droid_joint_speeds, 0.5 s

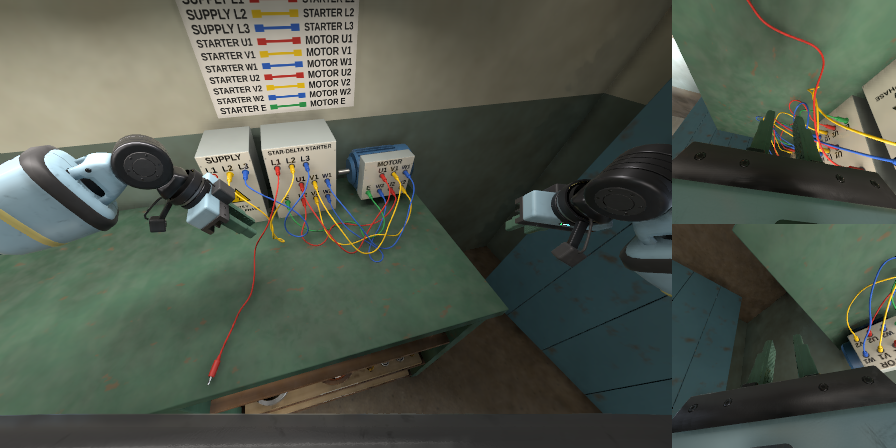R joints 63 63 -26 121 56 -97 50, 501 -389 1007, 48 -11 -87, 22 97 0, 26. L joints 101 55 -74 107 96 -69 -21, 516 191 993, 17 -48 -86, 94 34 0, 26. Torso joints 437. Base. Head 0 46. Camera 177 0 1349, 70 0 -72, 0 -100 0

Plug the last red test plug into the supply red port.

[0.01, 0.00, 0.01, 0.00, 0.01, -0.01, 0.00, 0.76, -0.11, 0.08, -0.02, 0.01, 0.42, -0.34, -1.32, 0.76, -0.003, 0.000, 0.000, 0.000, 0.00, 0.00]
